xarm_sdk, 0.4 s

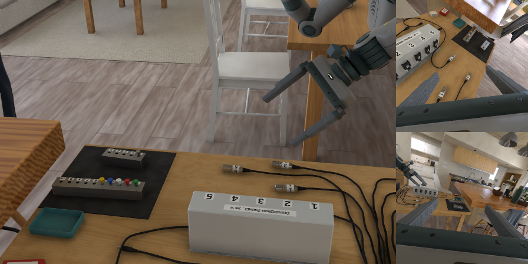R 566 -104 377, 32 95 -7, 94 -31 14, 128. L 385 586 203, 74 15 -65, 53 -73 43, 128. Camera 372 1613 761, 18 -85 -50, -98 -19 -3
right.set_servo_cartesian([566.1, -104.5, 376.9, 118.1, -81.1, 133.6])
right.set_gripper_position(850)
left.set_servo_cartesian([385.2, 586.0, 203.3, 146.3, -38.6, 58.6])
left.set_gripper_position(850)

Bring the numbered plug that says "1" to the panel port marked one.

right.set_servo_cartesian([566.2, -104.7, 376.7, 117.7, -81.2, 134.0])
left.set_servo_cartesian([362.3, 603.8, 179.0, 155.0, -45.6, 45.7])
